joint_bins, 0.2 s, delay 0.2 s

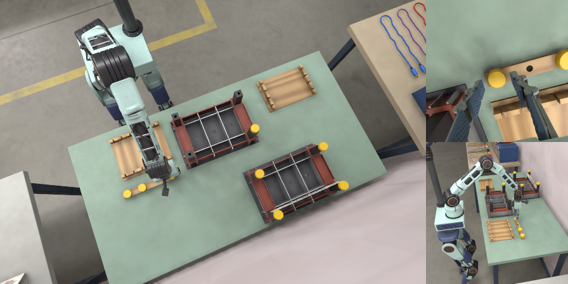R joints -14 47 -12 95 15 40 -5, 556 46 876, 0 1 -100, -2 -100 -1, 54. Torso joints 409. Base. Camera 723 160 2031, -20 10 -98, 38 92 2

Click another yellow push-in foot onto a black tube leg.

127 128 128 129 128 127 129 99 128 128 128 128
